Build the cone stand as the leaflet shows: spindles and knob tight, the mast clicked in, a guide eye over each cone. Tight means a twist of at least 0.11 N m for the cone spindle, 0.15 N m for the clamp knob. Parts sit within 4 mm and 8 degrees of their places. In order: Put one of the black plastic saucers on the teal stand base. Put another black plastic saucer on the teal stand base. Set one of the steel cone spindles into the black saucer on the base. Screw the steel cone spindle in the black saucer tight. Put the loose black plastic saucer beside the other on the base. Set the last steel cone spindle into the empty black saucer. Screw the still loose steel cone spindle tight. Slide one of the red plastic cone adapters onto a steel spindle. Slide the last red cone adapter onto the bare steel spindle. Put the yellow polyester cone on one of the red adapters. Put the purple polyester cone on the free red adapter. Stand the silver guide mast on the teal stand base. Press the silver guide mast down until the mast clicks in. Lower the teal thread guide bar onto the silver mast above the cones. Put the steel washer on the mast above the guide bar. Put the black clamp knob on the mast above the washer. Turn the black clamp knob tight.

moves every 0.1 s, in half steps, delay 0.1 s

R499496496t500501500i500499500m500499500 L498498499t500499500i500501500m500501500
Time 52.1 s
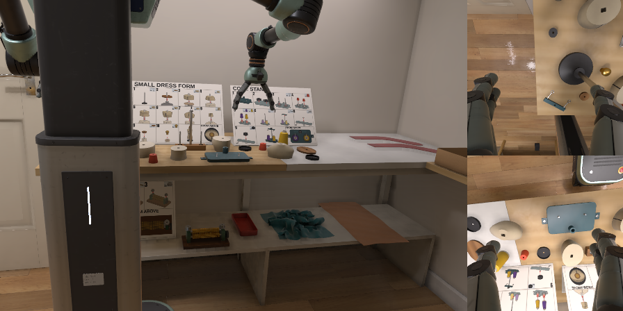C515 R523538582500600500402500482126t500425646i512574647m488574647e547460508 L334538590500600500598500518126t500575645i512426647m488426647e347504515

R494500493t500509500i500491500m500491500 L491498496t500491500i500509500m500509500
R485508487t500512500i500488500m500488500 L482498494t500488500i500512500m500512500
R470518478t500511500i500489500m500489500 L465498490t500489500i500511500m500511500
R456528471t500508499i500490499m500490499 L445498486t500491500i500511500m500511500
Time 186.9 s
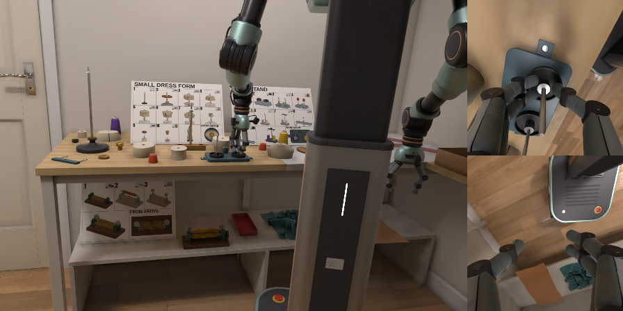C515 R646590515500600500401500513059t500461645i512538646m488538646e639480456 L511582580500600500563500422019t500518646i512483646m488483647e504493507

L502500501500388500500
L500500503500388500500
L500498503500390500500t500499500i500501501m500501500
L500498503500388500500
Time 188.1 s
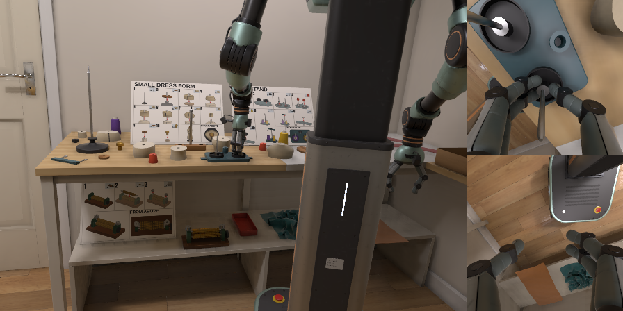C515 R646590515500600500401500513059t500461645i512538646m488538646e639480456 L511583581500600500533500594010t500514646i512488647m488486647e504493509

Lt500496498i500502499m500504498
Lt500491496i500505498m500506497
Lt500488495i500506497m500508497
Lt500491496i500504498m500506498
L500498500500514500500t500492497
L501498498500556500500i500505498
L501498498500594500500
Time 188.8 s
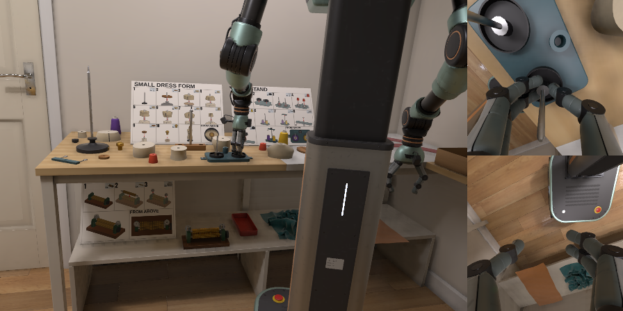C515 R646590515500600500401500513059t500461645i512538646m488538646e639480456 L511583581500600500543500590008t500512645i512488646m488487647e504493509

L502498497502606501500
L501498496502610501500t500491496i500506498m500507498
L500498497500610500500t500490496
L500498497500612500500t500489495i500507497m500508497
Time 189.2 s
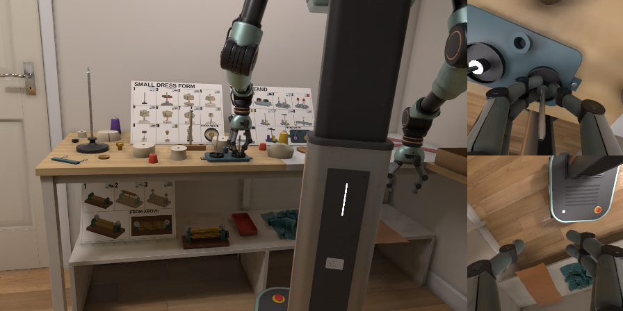C515 R646590515500600500401500513059t500461645i512538646m488538646e639480456 L512583581500600500594500533008t500513646i512489646m488488647e505493508

L500498497500612500500m500507497
L498498496500610500500
L497498498500612500500
L497498498500610500500
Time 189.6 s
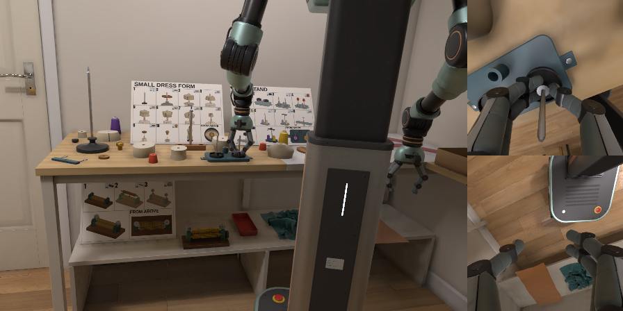C515 R646590515500600500401500513059t500461645i512538646m488538646e639480456 L512583580500600500587500452007t500513645i512489646m488488646e504493508

L497498498500610500500
L497498498500610500500
L496498499500612500500
L497496500500612500500
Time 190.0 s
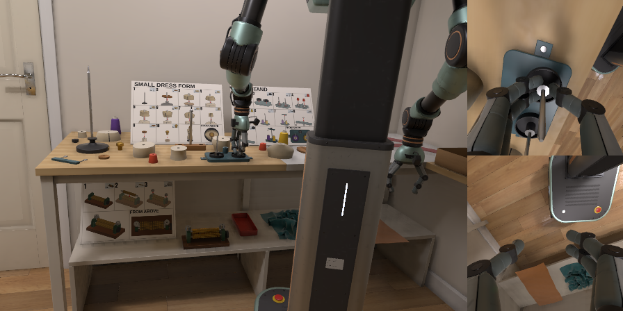C515 R646590515500600500401500513059t500461645i512538646m488538646e639480456 L511583580500600500523500403007t500512645i512489646m488488646e504493508

L497496500500610500500
L496498502500612500500
L496498502500610500500
L499496502500608500500
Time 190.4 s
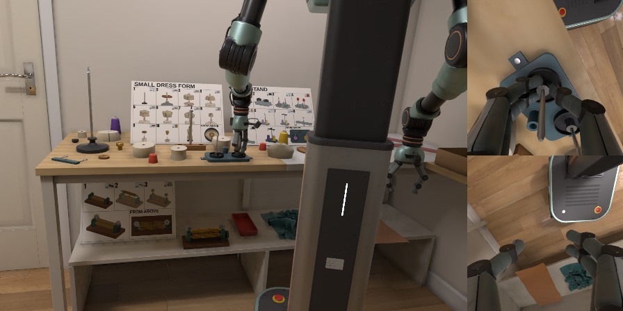C515 R646590515500600500401500513059t500461645i512538646m488538646e639480456 L511583580500600500443500418007t500512645i512489646m488488646e503493508

L498496503500610500500
L499498504500612500500
L500498503500610500500
L500496503501612498500
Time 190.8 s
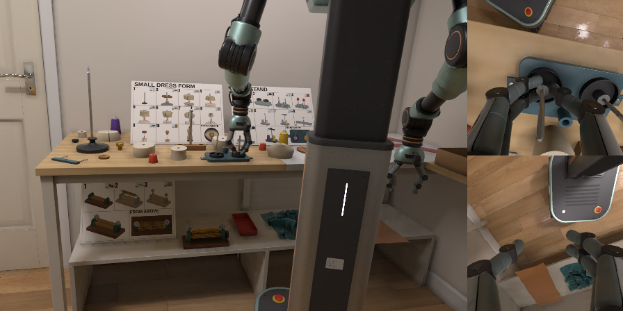C515 R646590515500600500401500513059t500461645i512538646m488538646e639480456 L510583580500600499401500485007t500512645i512488646m488488646e503493508

L500496503501612498500
L502498501500610500500
L502498501502610501500
L502496501502608501500
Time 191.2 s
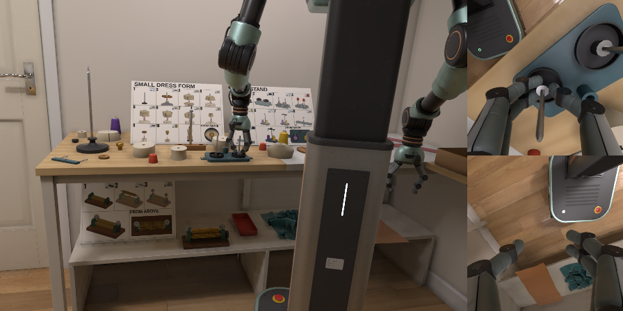C515 R646590515500600500401500513059t500461645i512538646m488538646e639480456 L510583581500600499423501564007t500512645i512488646m488488646e503493509

L503496500500610500500
L503498500500598500500
L501498498500556500500
hold
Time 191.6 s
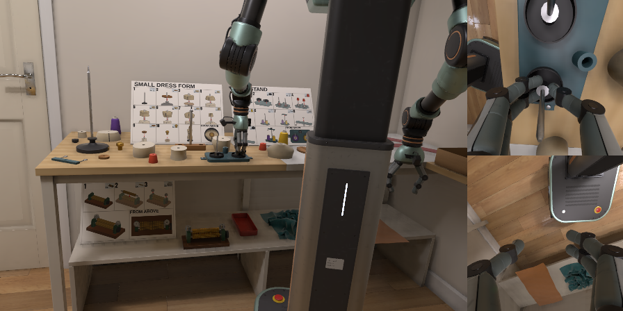C515 R646590515500600500401500513059t500461645i512538646m488538646e639480456 L511584581500600500486500599007t500512645i512488646m488488646e504493509

hold
L501496498500500500500t500490496m500507498
Lt500496498i500503499m500503499
Lt500501500i500499500m500499500
Lt500502500i500498500m500498500
Lt500503500i500497500m500497500
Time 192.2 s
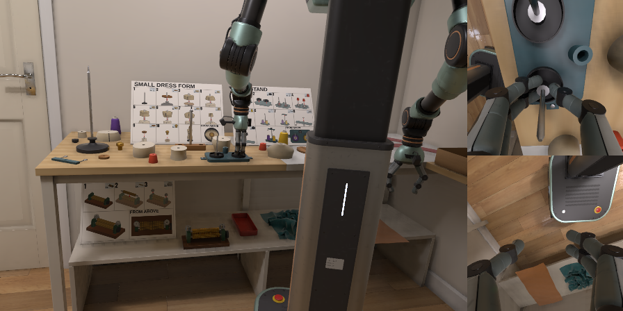C515 R646590515500600500401500513059t500461645i512538646m488538646e639480456 L511583581500600499489501599010t500514646i512487646m488486647e504493509

Lt500503500i500496500m500496500
hold
L500500500t500502500i500498500
Lt500502500
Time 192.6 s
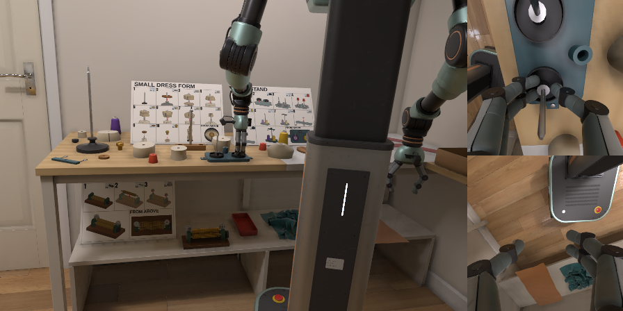C515 R646590515500600500401500513059t500461645i512538646m488538646e639480456 L511583581500600499489501599017t500517646i512484646m488483647e504493509

L500496500500468500500i500499500
L498492499500422500500
L497494498500396500500
L498498499500388500500
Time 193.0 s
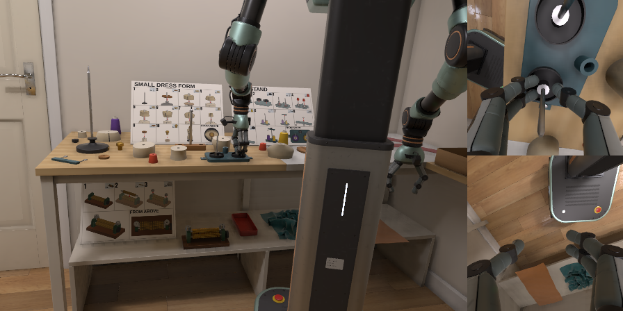C515 R646590515500600500401500513059t500461645i512538646m488538646e639480456 L510582581500600500445501583019t500518646i512483646m488483647e503493508

L501498498500388500500
L501498498500390500500
L500498497500390500500
L500498497500390500500
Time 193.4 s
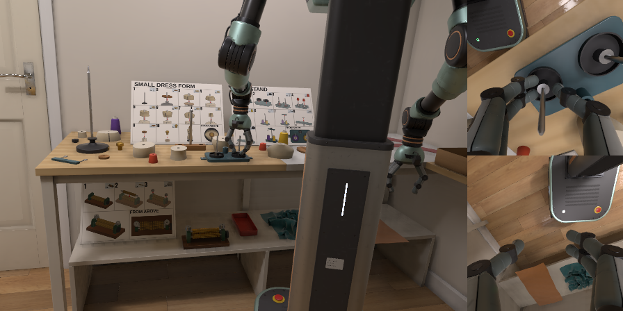C515 R646590515500600500401500513059t500461645i512538646m488538646e639480456 L510582580501600500401501515019t500518646i512483646m488483647e503492508

L500500497500388500500
L501500498500390500500
L502500497500390500500
L502498497500392500500
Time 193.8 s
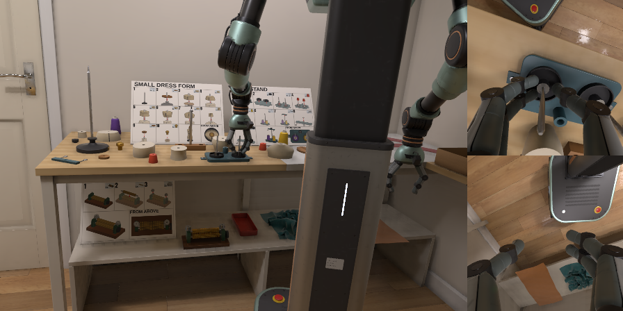C515 R646590515500600500401500513059t500461645i512538646m488538646e639480456 L510582580500600500423500437019t500518646i512483646m488483647e503492507

L504498498500388500500
L503498500500388500500
L503500500500390500500
L503500500500388500500
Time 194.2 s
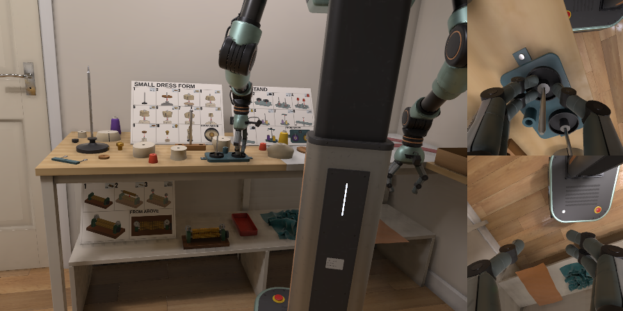C515 R646590515500600500401500513059t500461645i512538646m488538646e639480456 L511582580500600500495500400019t500518646i512483646m488483647e504493507

L503498500500390500500
L502498501500388500500
L502498501500390500500
L502500501500388500500
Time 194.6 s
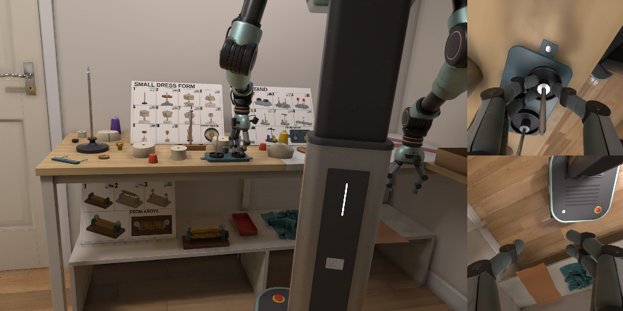C515 R646590515500600500401500513059t500461645i512538646m488538646e639480456 L511582580500600500570500429019t500518646i512483646m488483647e504493507

L500500503500388500500
L500498503500390500500t500499500i500501501m500501500
L500498503500390500500t500497499i500501500m500503499
L499498502502390501500t500499500m500501500
